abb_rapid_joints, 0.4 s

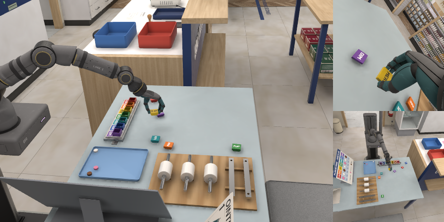R joints -19 56 -1 63 -1 24 2, 654 206 912, 0 -1 -100, 95 30 0, 28, tips 13 19 104, 17 60 105, 3 60 105. Torso joints 582. Base. Camera 939 -1057 1682, -15 84 -51, 99 15 -5
MoveAbsJ [-18.5,55.8,-0.6,63.2,-1.0,24.1,1.6], vmax, fine, tool0;
g_MoveTo 28.0;
Set_thumb [12.8,19.2,104.3];
Set_index [16.7,59.7,105.2];
Set_middle [2.8,60.0,105.0];
Set_torso [581.8];
Set_base [0.0,0.0,0.0];

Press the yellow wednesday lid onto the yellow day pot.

MoveAbsJ [2.0,52.7,30.2,75.3,-1.2,26.1,-39.5], vmax, fine, tool0;
g_MoveTo 13.2;
Set_thumb [15.6,47.0,94.2];
Set_index [16.6,40.0,99.3];
Set_middle [3.3,49.8,101.9];
Set_base [-0.2,-0.1,0.0];
